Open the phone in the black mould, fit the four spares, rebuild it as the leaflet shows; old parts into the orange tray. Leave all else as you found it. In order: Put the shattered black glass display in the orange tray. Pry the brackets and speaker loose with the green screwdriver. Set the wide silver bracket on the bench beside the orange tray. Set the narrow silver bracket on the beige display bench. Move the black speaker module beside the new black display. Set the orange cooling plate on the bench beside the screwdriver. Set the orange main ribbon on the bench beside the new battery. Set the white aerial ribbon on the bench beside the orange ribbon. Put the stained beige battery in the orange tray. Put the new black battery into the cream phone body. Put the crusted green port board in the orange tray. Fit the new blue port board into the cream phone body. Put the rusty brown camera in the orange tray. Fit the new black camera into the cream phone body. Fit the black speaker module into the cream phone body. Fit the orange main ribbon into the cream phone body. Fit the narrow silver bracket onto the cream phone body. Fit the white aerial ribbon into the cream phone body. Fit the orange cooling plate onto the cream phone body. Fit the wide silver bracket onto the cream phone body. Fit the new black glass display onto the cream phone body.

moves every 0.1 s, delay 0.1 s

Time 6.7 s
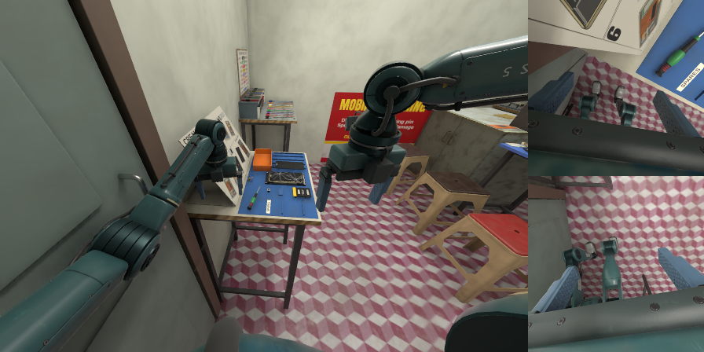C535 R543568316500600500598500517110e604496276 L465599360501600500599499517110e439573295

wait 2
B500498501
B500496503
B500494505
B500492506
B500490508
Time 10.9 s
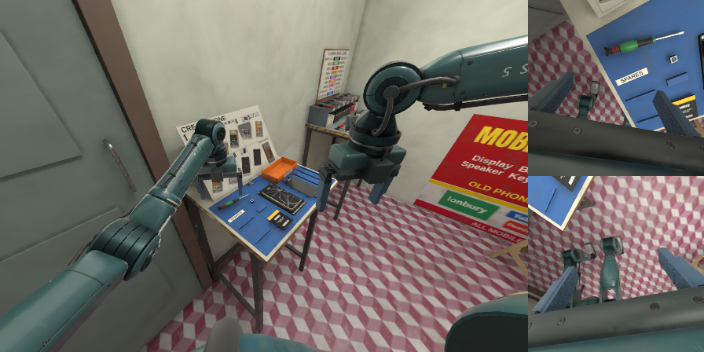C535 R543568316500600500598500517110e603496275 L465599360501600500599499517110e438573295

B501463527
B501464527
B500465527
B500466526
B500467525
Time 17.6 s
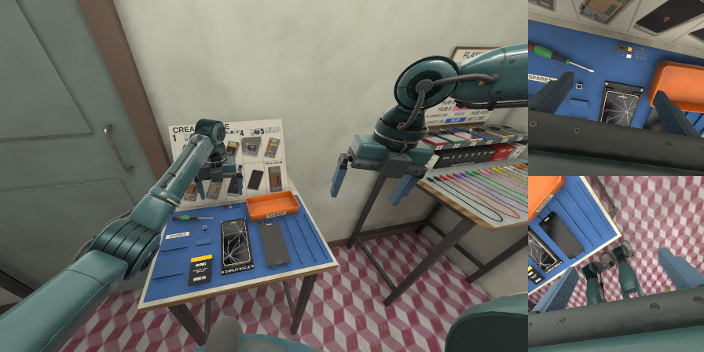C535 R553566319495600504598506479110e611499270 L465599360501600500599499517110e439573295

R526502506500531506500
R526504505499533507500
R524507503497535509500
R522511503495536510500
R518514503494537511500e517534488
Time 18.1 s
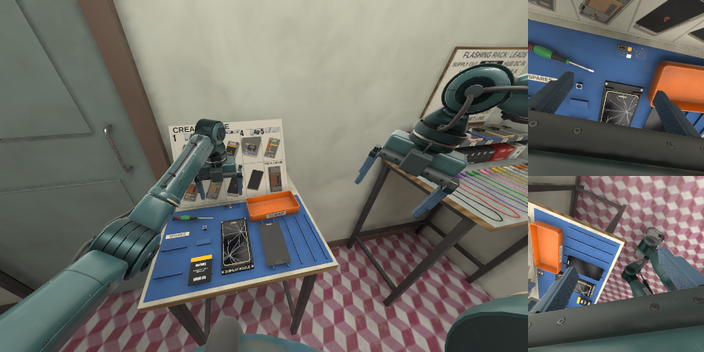C535 R567568322484598508565517426110e622511260 L465599360501600500599499517110e439573295

R512518502492537512500e516541492
R506521502490535512500e513543497
R499523503488534512500e508542503
R491524503486532511500e505543508
R483524503484530510500
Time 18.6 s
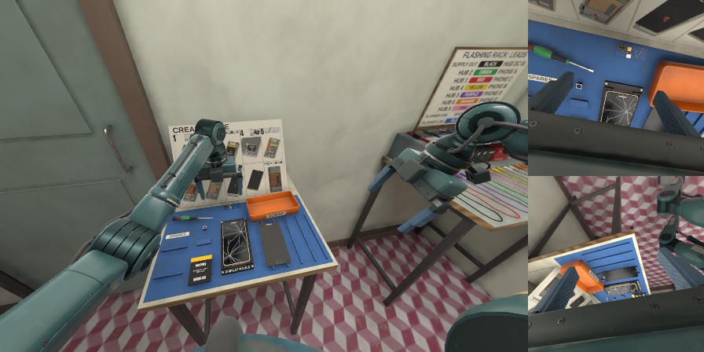C535 R570579323466594507501507400110e630533257 L465599360501600500599499517110e439573295

R475524504483528509500e497542521
R469523505482525507500e492537526
R463519505482523505500e487532531
R459516503482521502500e484527533
R457514502483518500500e480523535
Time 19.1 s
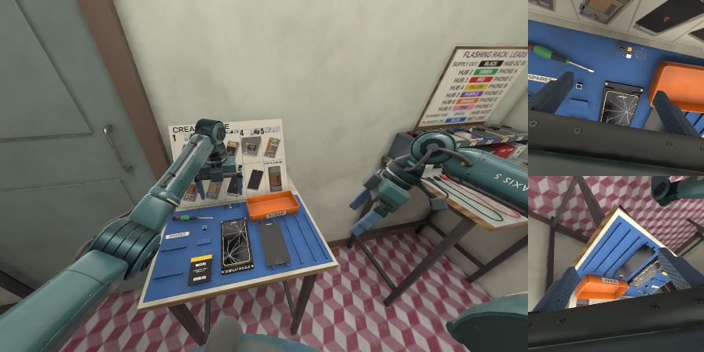C535 R554591326455589496456473414110e627554269 L465599360501600500599499517110e439573295

R456511501485517497500e477516537
R456508500486516494500e475509538
R458506499488514492500e472505538
R461504498491513490500e471498536
R465504497493513488500e472492533
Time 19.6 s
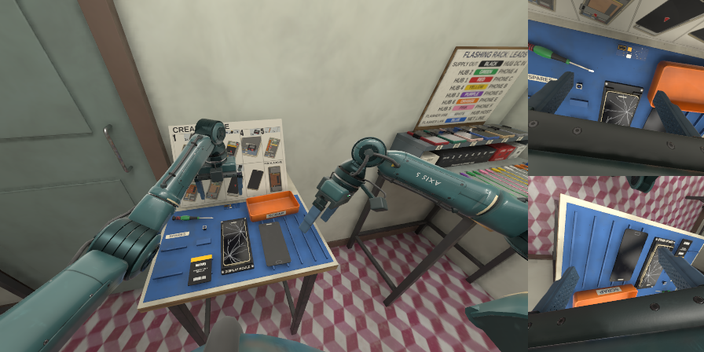C535 R530597326460591485431460440110e614562290 L465599360500600500599499517110e439573295

R469503497496513488500e472488530
R474502498498513487500e472486527
R478501499500512487500e472485524
R482501499501511488500e475481520
R486500500503511489500e478481516
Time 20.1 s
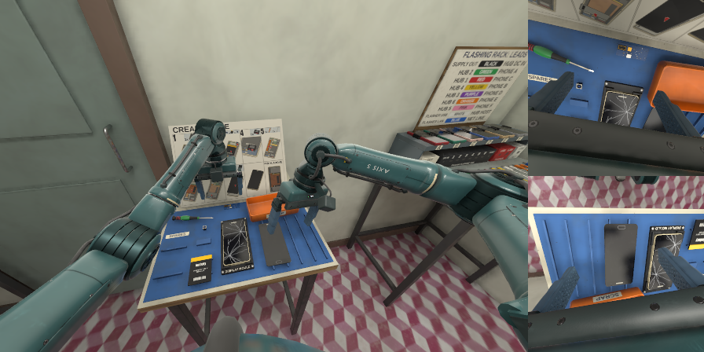C535 R515598325480597487411476461110e598556306 L465599360501600500599499517110e439573295

R489500501504510490500e480483513
R491500501504509491500e481485511
R494500502504508492500e483485509
R496499502504506493500e487487507
R497499502504505495500e489491505
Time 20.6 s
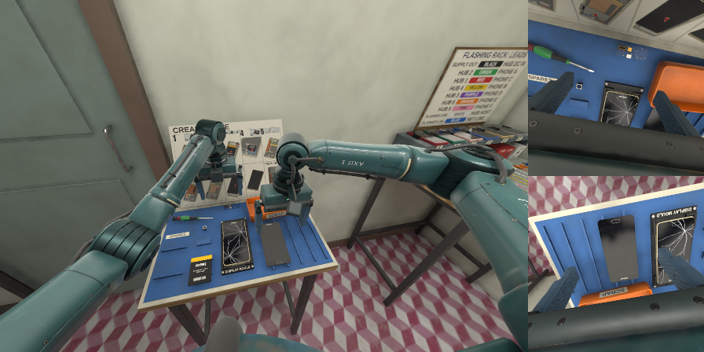C535 R510598325496600497403495476110e587546313 L465599360500600500599499517110e439573295

R498499502503503497500
hold
R500501500500501500500
hold
R500500500500500500500
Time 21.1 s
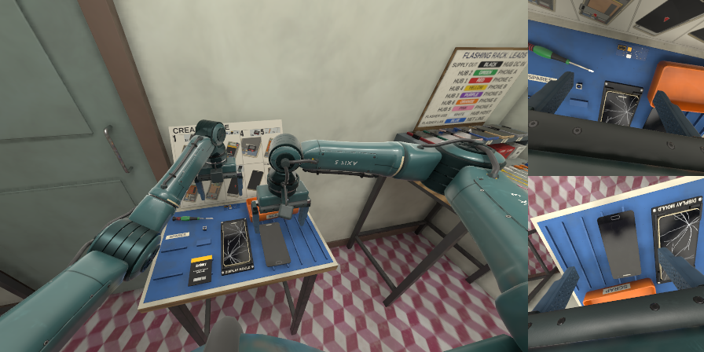C535 R510598326500600500402500480110e584544314 L465600360501600500599499517110e439573295

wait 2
L498498502502499501500
L494495505505498502500
L488491509508497503500e485499500
Re499497500 L483487511512496505500e476497500
L481484512516496506500e470496498
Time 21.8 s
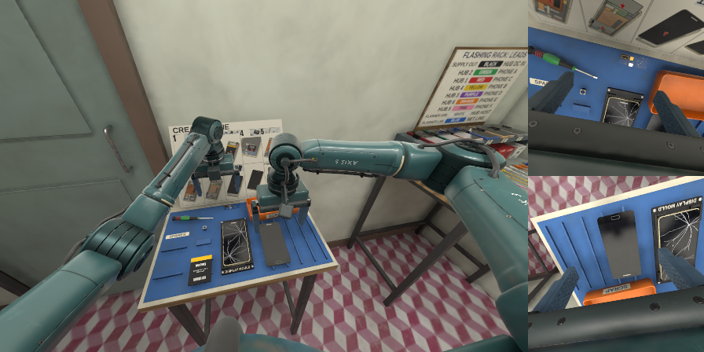C535 R510598326500600500402500480110e584544314 L461596362497599509598501521110e436573295

L481483510518497506500e465495495
L482486506518498506500e462494493
L485492500517499505500e459493490
L488499492514501504500e458492487
L490507483511502503500e458491484
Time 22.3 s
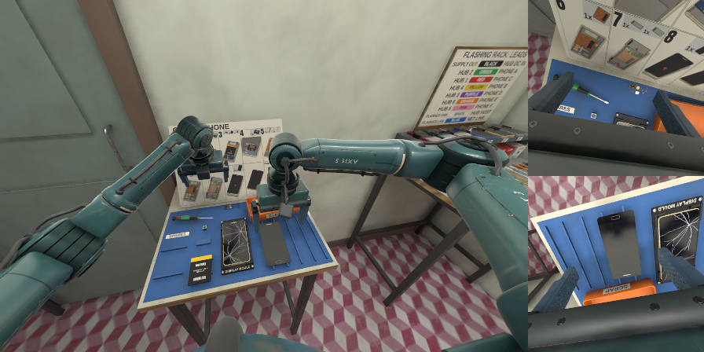C535 R510598326500600500402500480110e584543314 L452589365485590541597504526110e417570291

L492516475508503501500e459491481
L493522469504503500500e461490479
L493527464500503499500e466490479
L494528461497503497500e470491479
L495526462496502497500e475492481
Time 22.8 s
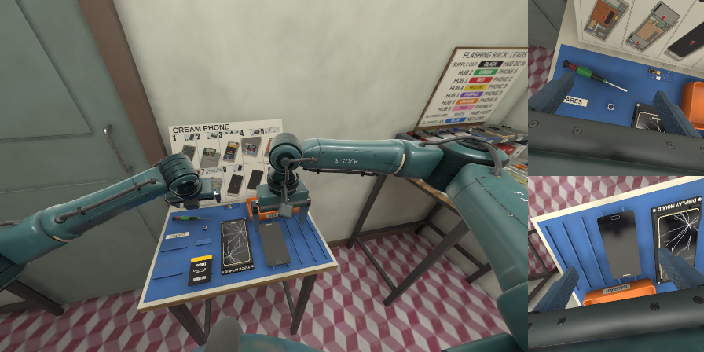C535 R510598326500600500402500480110e584543314 L448600349487586550598503521110e395565281

L496521467495501497500e482494485
L497516475496500497500e487495488
L498509485e493497493
L499504494
L500501499499500500500
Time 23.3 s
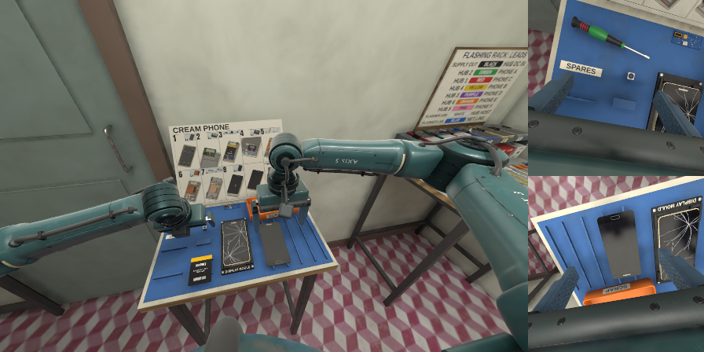C535 R510598326500600500402500480110e584543314 L446609336491589545598500520110e386562274

hold
hold
hold
R495502505500500500472 L504500495500500500476
R490504512 L509500488
R485507519 L514500481
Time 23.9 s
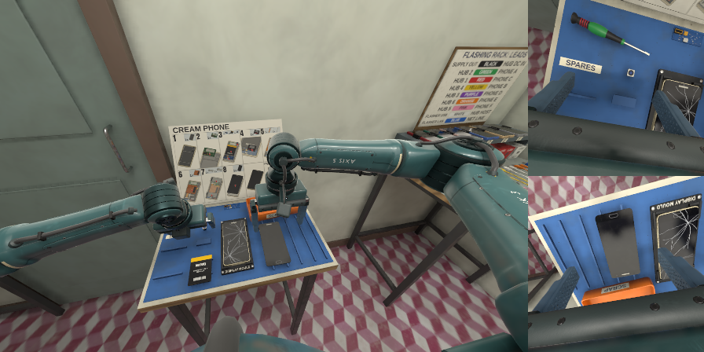C535 R508598328500600500402500480105e583543315 L447609334491589545598500520103e386562274

R480509524 L519500477
R474511526 L526500474
R468513525 L532500474
R463514519 L537500480e527504522
R460514512501500500500 L539501488
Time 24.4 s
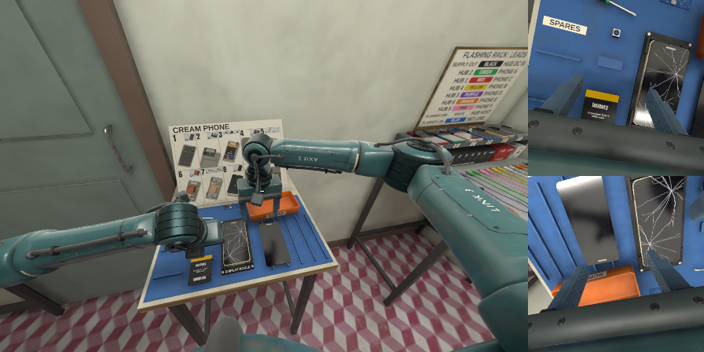C535 R495604340500600499402500480082e569546319 L461609321491589545598500520086e391565278

R462513505 L537500495
R466511500 L533500499
R473508498 L526500502
R481505498 L518500502
R490503499 L509500501
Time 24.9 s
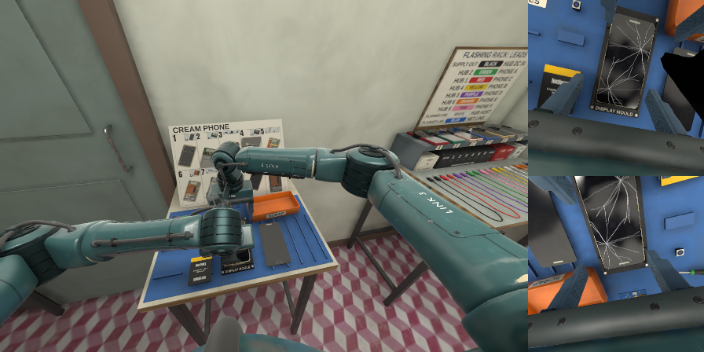C535 R477610342501600500402501480082e549549320 L478609319491589545598500520086e408568288

hold
L501500500
hold
R501500499
R502504494 L500502501503501501500
R503509488 L500504502506501502500
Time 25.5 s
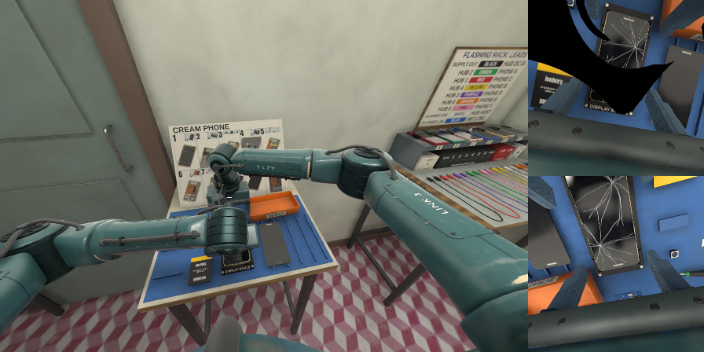C535 R475611341500600500402500480082e547550320 L480609320491589545598500520086e410568289

R505514482 L500507503510500502500
R505515480 L499508504513500502500
R504513483 L500508504514500502500e503503500
R503510489 L500508503513501503500
R501507494 L500506502510501502500
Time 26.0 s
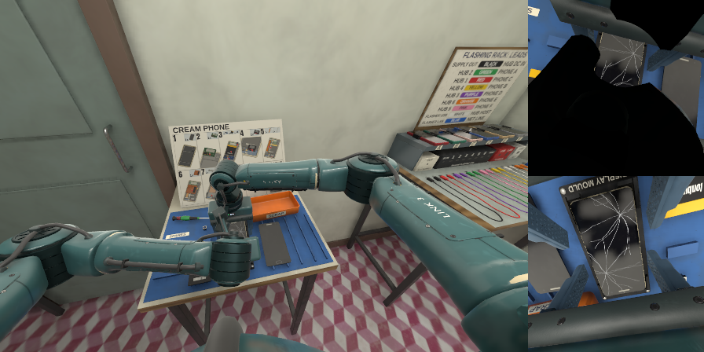C535 R478618332500600501402500480082e551553320 L480613321488577563598500519086e411570289

R500505498 L500505501507500501500
R500503500 L500505501504500501500
R500503500 L499507501
L500507501
L500506501
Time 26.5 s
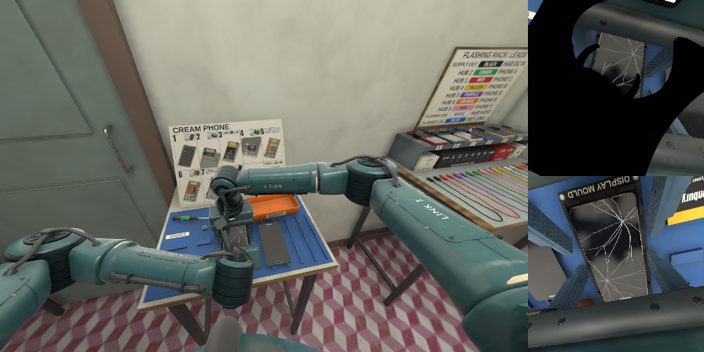C535 R478620331500600500402500480082e551555319 L480617322487570570598500519086e412572289

L500503500
hold
hold
R500500500500500499460 L500500500500500500460
R500500500500500499460 L500500500500500500460
R500500500500500500460 L500500500500500500460
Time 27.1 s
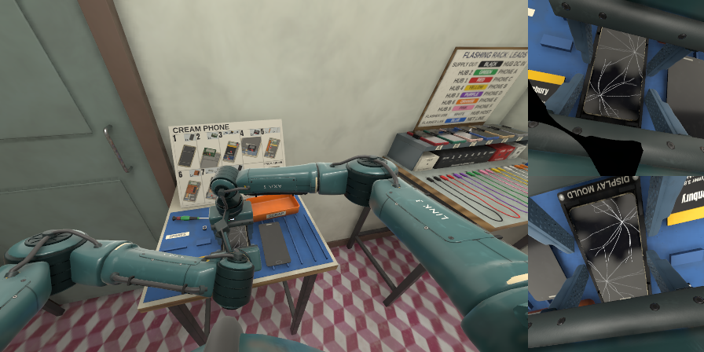C535 R478620331501600500402501480076e551555319 L480618322487571570598500519081e412573289

R500500500500500500490 L500500500500500500460
R500500500500500500490 L500500500500500500490
R500500500500500500490 L500500500500500500490
L500500500500500500490
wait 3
L500504500
R500499500499500500500 L500507500
R500498500 L500510500
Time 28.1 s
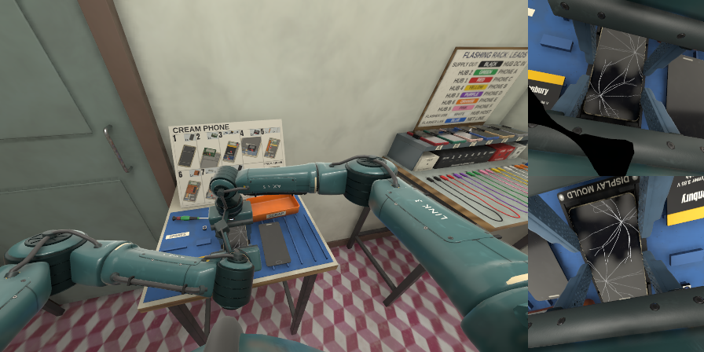C535 R478620331501600500402501480071e551555319 L480618322487570570598500519071e412573289

R500497500500500500490 L500513500
R499496500500500500490 L500514500
R499494500499500500490
R499494501
R499493502500500500500
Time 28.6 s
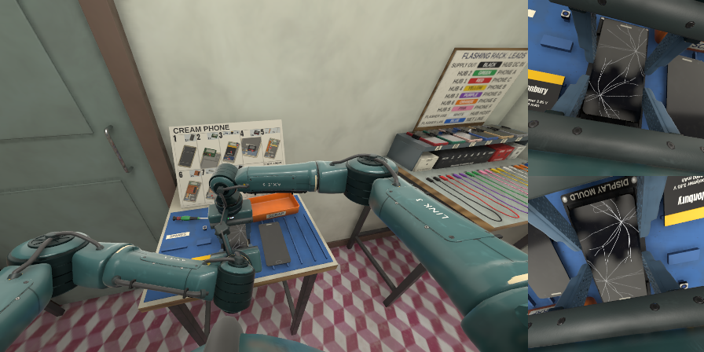C535 R478618332501600500402501480069e551554320 L480618323486568572598500519071e412574289

R500492501
R500492501
R500493502 L500511500
R499493502 L500508500
R500494501 L500506500e499498501
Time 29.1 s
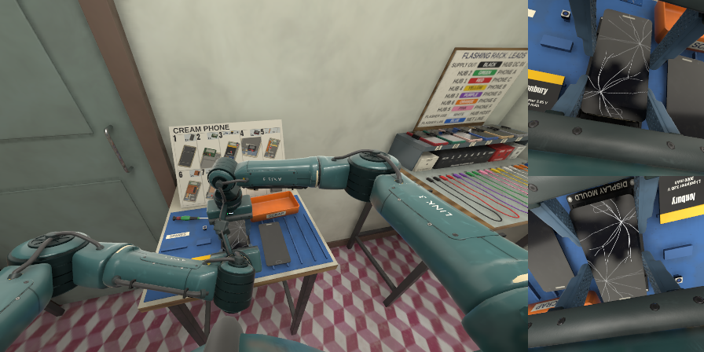C535 R478614332501600500402501480069e551552320 L480618323486568572598500519071e412574289

R500495500 L500504500e499497501
L500503500
hold
hold
L500500500500500500500
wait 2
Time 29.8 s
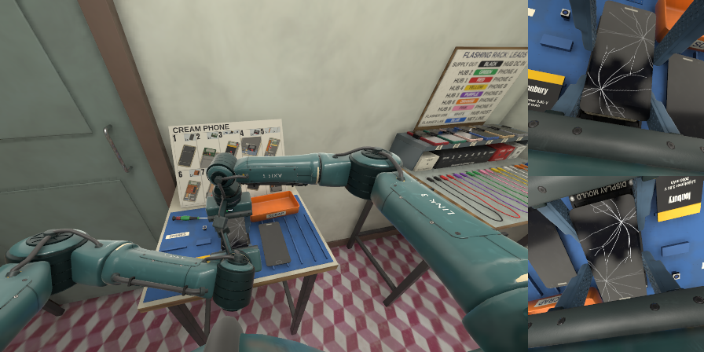C535 R478612331501600500402501480069e551551320 L480618322486570570598500519071e412573289

hold
R498498508 L500500500500500500515
R498496517500499500500 L500499499
R501495523500493500500 L499495495499500500500
R506495526500486500500 L498491492499502500500
R513496525500476500500 L492490495498511501500
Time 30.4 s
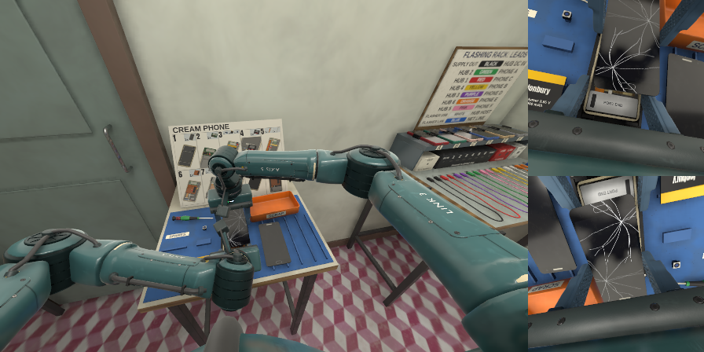C535 R478610339501600499404501473069e550550319 L479617321487570570598500519076e412572288

R518498522500469500500 L483490506497521501500
R521500520500466500500 L476493515496528501500
R522501519500465501500 L471495520496532502500e442463465
R523501519500465501500 L469496522496534502500e450461462
R523501519500466500500 L470496523496533502500
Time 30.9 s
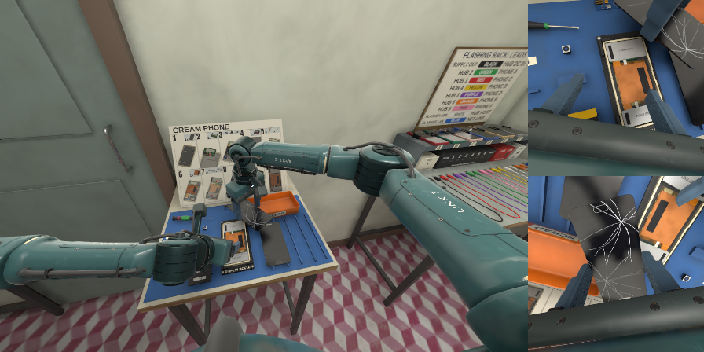C535 R488609351501600500435500424069e555549320 L468612327516574565596503473086e390560278

R520501517500469500500 L474497521497529502500
R517502514500473500500e505500501 L478498518498526502500e489468488
R515502513500476500500 L480499516498524502500
R514502512500478500500 L481499515499521502500
R513503511500480500500 L482500514499519502500
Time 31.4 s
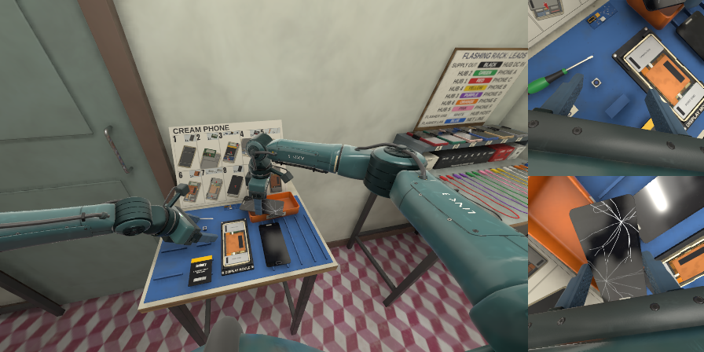C535 R498611359501600500483500402069e561550320 L455612338541579546571505429086e378542267

R512502510500481500500 L483500513499519502500e499509499
R511502510500482500500 L482500514499521502500e498521499
R511502510500483500500e502501501 L478501516500525503500e503529503
R510502509500484500500e503498500 L476500518500528504500e509525511
R508504506500488500500e502500500 L476502518500528504500e516515520
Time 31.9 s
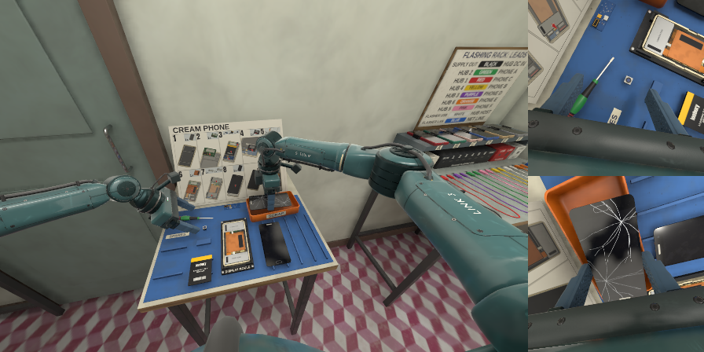C535 R505611365501600500517500401069e564550319 L444611346552581526537506407086e379547267

R505504504500493500500 L478501518501527503500
R502505502 L481500515501521502500
R500505500 L486501510500514502500
R500503500 L493501505500507502500
R500501500
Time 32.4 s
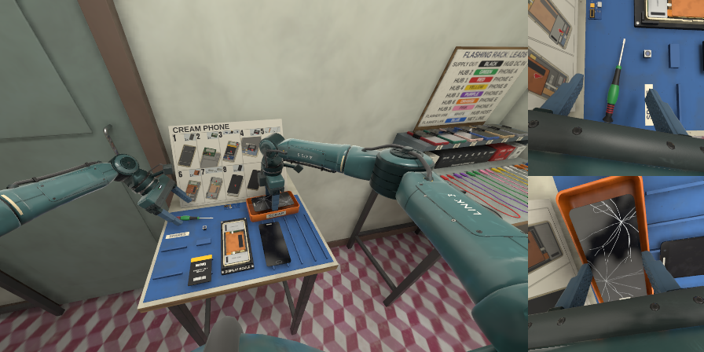C535 R507614366501600500526500403069e564550319 L434611354555584505499507400086e388553278

hold
hold
R500500500500499500511 L499500500500500500500
hold
L500500500
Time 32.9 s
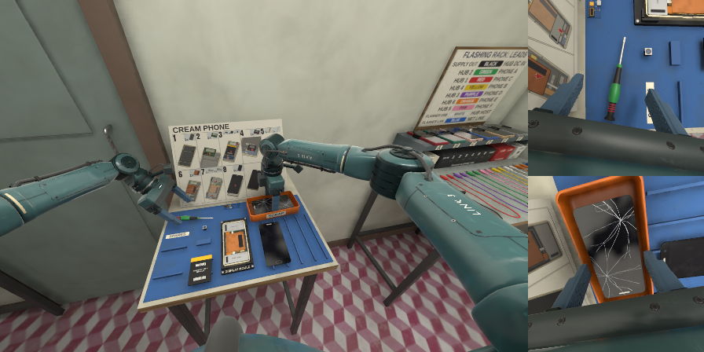C535 R507614366501600500527500404079e564550319 L434611354554584505498507400086e388553278

hold
R500499500
R500495500
R500492499500502500500
R500494497500507500500
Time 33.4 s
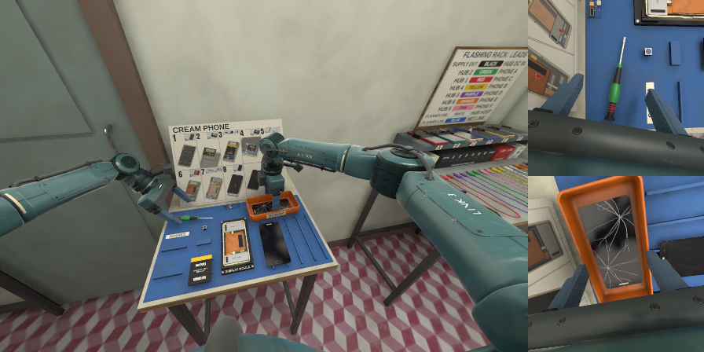C535 R507612366501600500526500404080e564550319 L434611354554584505498507400086e389553278

R500497494500513500500
R500497491500520500500
R500496488500525500500
R499496486500529500500
R499496485499532500500
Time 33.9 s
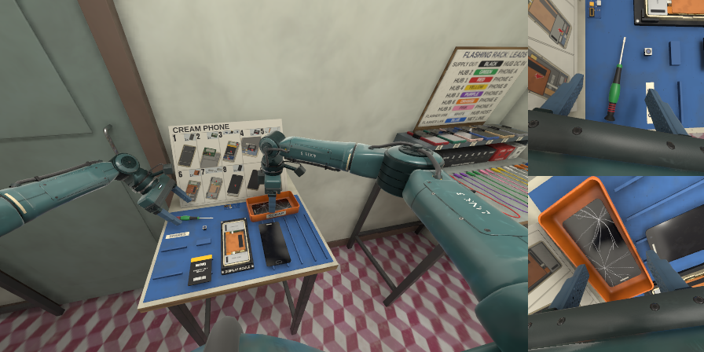C535 R506610361501600500492500400080e567549319 L434611354554584505498507400086e389553278

R500496484499534500500
R500496484500534500500
R500496484500533500500
R500496485500533500500
R499496485500534500500
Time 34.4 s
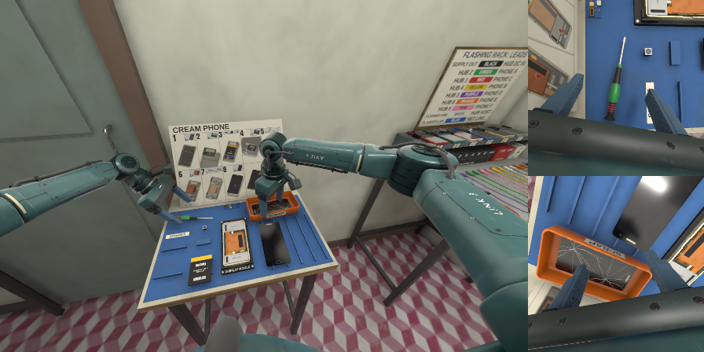C535 R506608353500600499435500424080e572548318 L434611354554584505498507400086e389553278

R499495485500534500500
R500495486500531499500
R500496487500527499500
R499498490499521500500
R499499493499514500500
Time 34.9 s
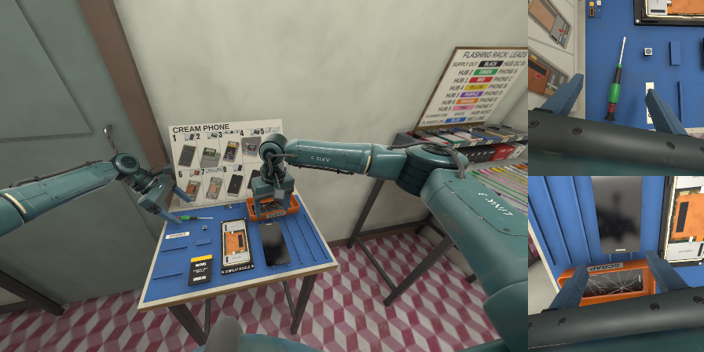C535 R506606345501600500405501470080e575547317 L434611354554584505498507400086e389553278

R500500496500507500500
hold
hold
L500500500500500500460
L500500500500500500460
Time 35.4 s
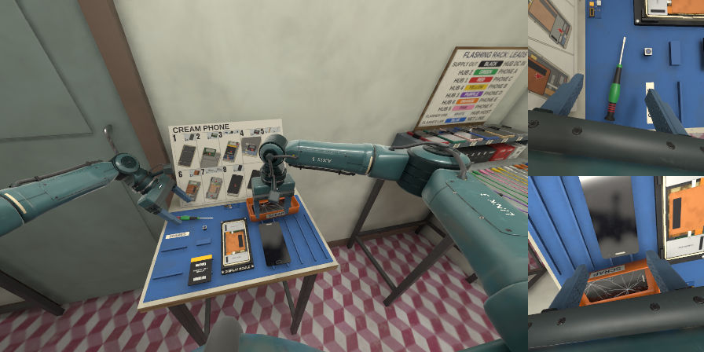C535 R506606344500600500402500479080e576547317 L434611354554584505498507400086e388553278

L500500500500500500460
L500500500500500500460
L500500500500500500461
hold
hold
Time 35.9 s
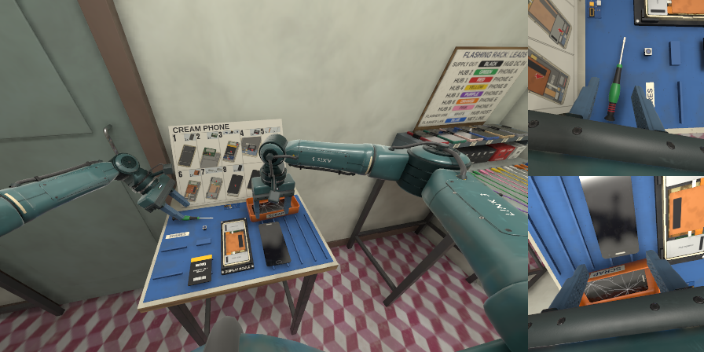C535 R506606344500600500402500479080e576547317 L434611354554584505498507400041e389553278

hold
hold
hold
L501506500498500499500
L502512500496499499500
L503514500495499499500
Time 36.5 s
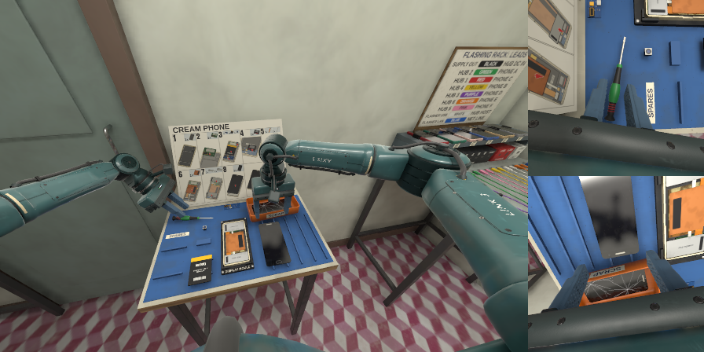C535 R506606344500600500402500479080e576548317 L434612354555584504498506400025e389553279

L502512500
L501511500499500500500
L500509500
L500506500
L500504500
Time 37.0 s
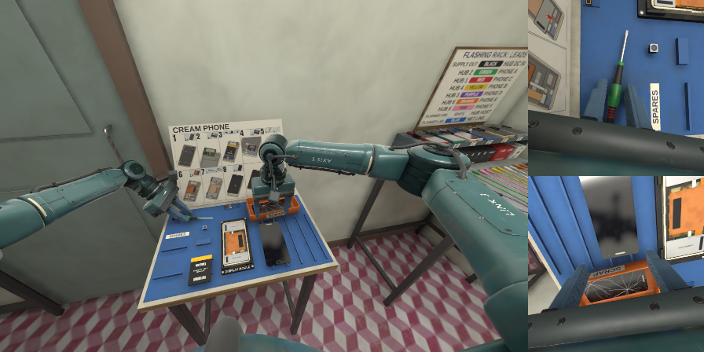C535 R506606344500600500402500479080e576547317 L435619354555583500499501400025e392557281

L500502500
L500501500
hold
hold
L500500500500500500475
hold
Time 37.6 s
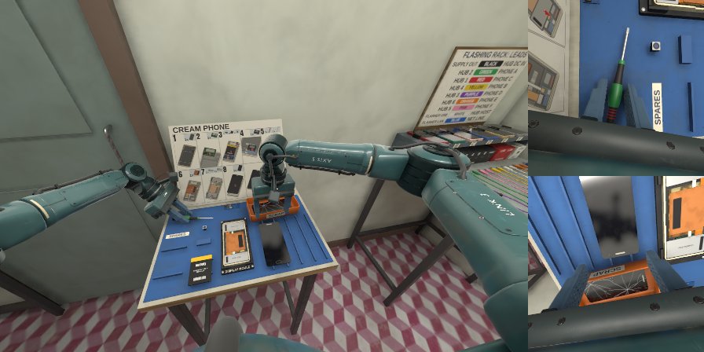C535 R506606344500600500402500479080e576547317 L435620354555583500499501400025e392558281

hold
hold
hold
hold
L500498499
L500493499
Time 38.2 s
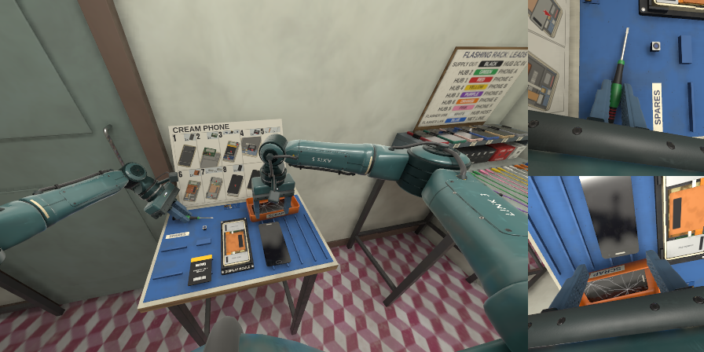C535 R506606344500600500402500479080e576547317 L435620354555583500499501400015e392558281

L500489499
L500488498
L500491498
hold
L500499500
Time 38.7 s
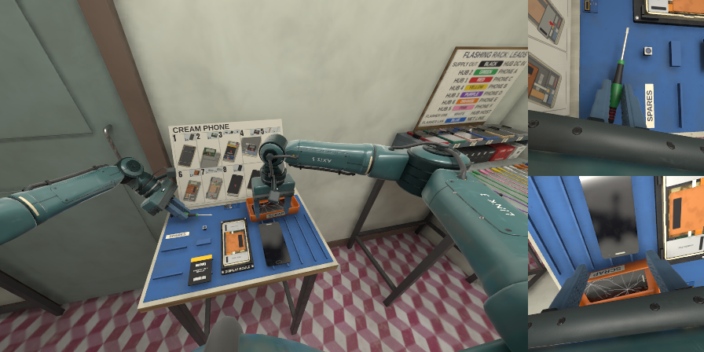C535 R506606344500600500402500479080e576547317 L435615353555583501499501400015e391555280

hold
hold
R500499500500500500470 L505498497499495502500e495494496
L510497493499489503500e488488490
R500500500 L516494488499482505500
L521493485498477506500
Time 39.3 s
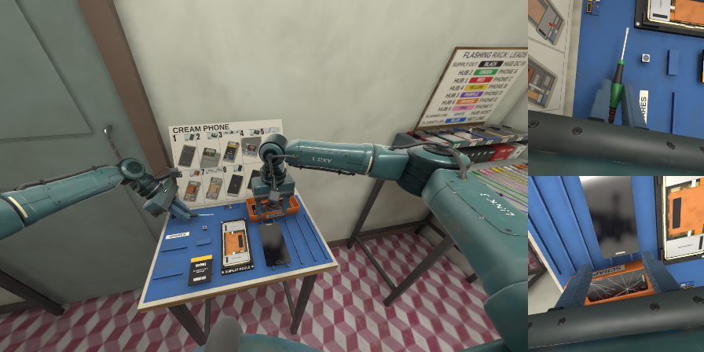C535 R506606344500600500402500479065e576548317 L437614351552585506510500401015e388553278

L525492482497473507500
L526491481497472507500
L527491480496471507500
L528493479495469506500e510473509
R496501504 L529494479494468506500e519473516
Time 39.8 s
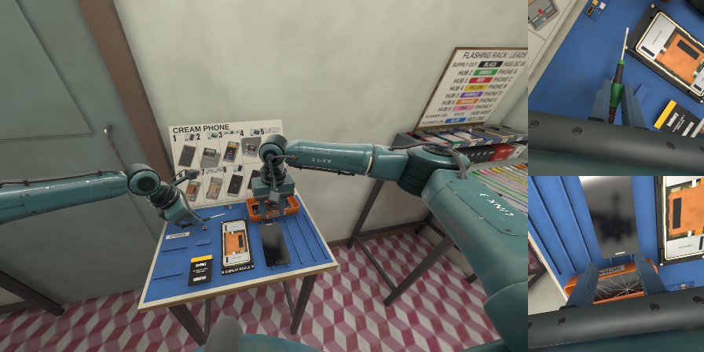C535 R506606344500600500402500479050e576548317 L451610341532592523558500419015e384541274

R489503510 L529493479493468505500e524477519
R478505515 L528494479492468505500e528482521
R468507517 L528495479492467504500e532485522
R460509510 L529497479491467503500e532489521
R455510499 L529498479491468501500e532493519
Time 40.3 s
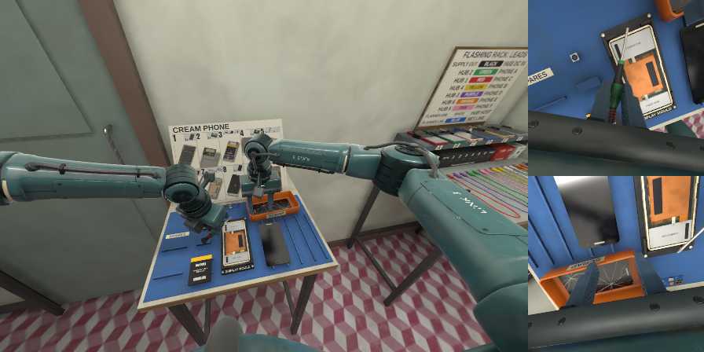C535 R495608350500600499402500479050e565549319 L467607329508597523594500466015e397529284

R455511490 L527498480492470500500
R460511485 L524499482493472500500
R473514488 L519501486494478500500
R488517494 L513503490495486500500
R497514498 L507503495497493500500
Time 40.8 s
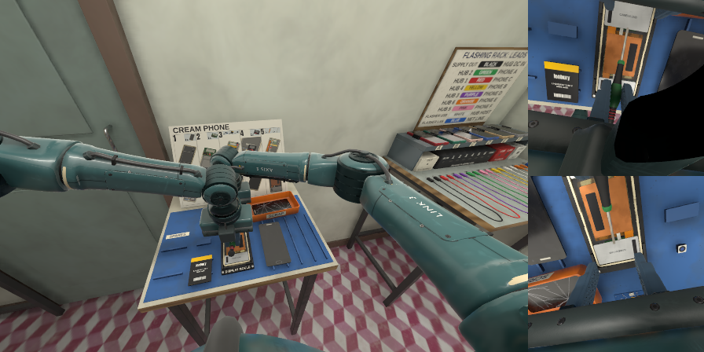C535 R475615345501600500402501479050e545552319 L479607320499599511599500514015e412528292

L503501498499497500500
hold
hold
R500501500500501500500 L499502503
R499503500 L498504505500499500500
R499504500 L498505504
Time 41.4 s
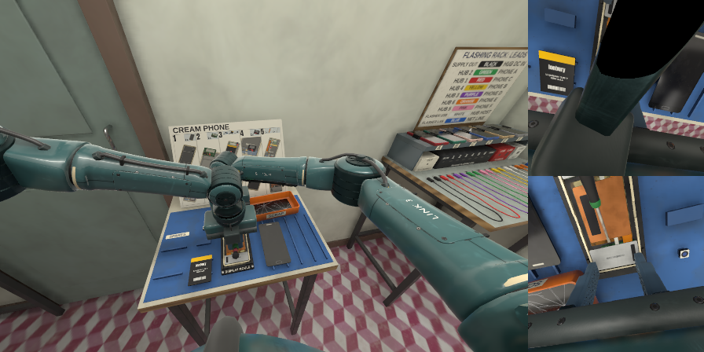C535 R475618345500600500402500480050e545554319 L481608319498600509598500518015e414528293

R500503500 L499505502
hold
R500501500 L500502500
R500501500
L500502500502500500500
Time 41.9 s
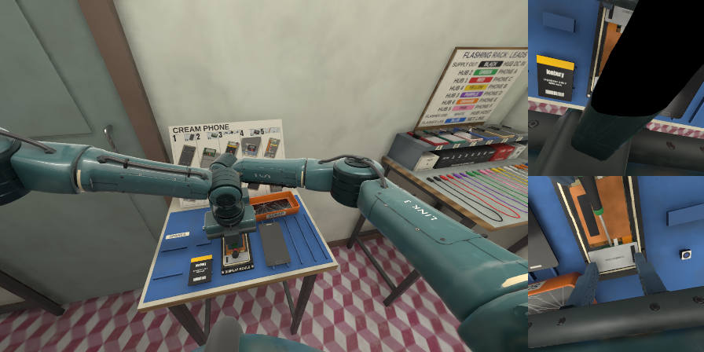C535 R475619345500600500402500480050e544555319 L480610320498600509598500519015e414530293

L500504500505500501500
L501505499507500501500
L501506499508500502500e505495501
L500506499509500502500e507494501
L500506499508500502500
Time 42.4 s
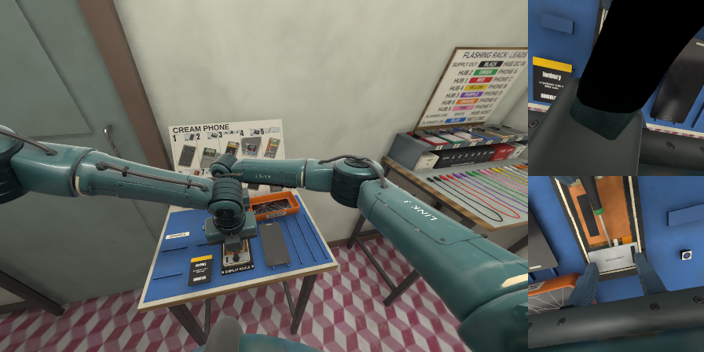C535 R475619345500600500402500480050e544555319 L480612320496598520598500519015e415528293

L500506500508500502500
L500506500508500502500
L500505500507500501500
L500504499507500501500
L500504499507500501500
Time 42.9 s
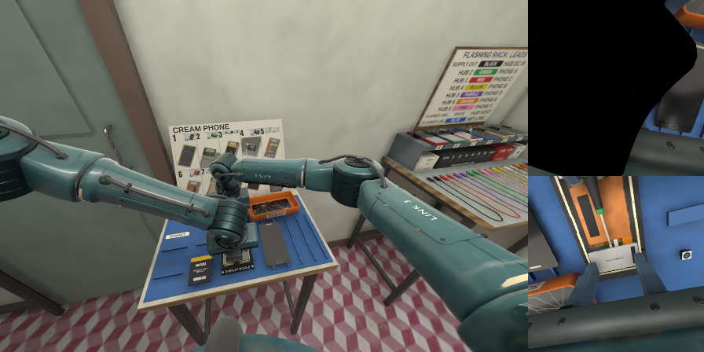C535 R475619345500600500402500480050e544555319 L480615320493594534598500519015e418528294

L501503500506500501500
L501502500504500501500
hold
L499500500
hold
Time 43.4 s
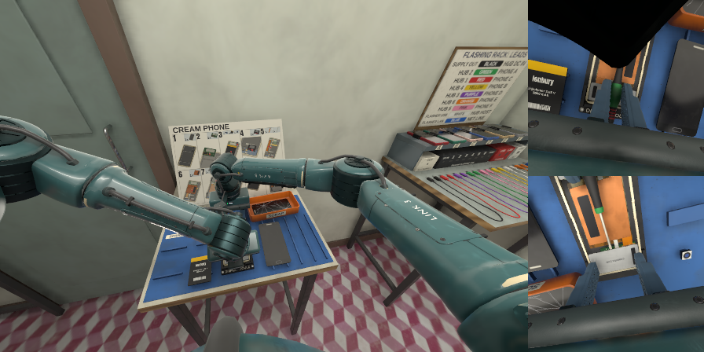C535 R475619345500600500402500480050e544555319 L481616320492590543598500519015e420529295

L500499500
hold
R500499500 L500499500
R500498500 L500499500501500500500
R500497500
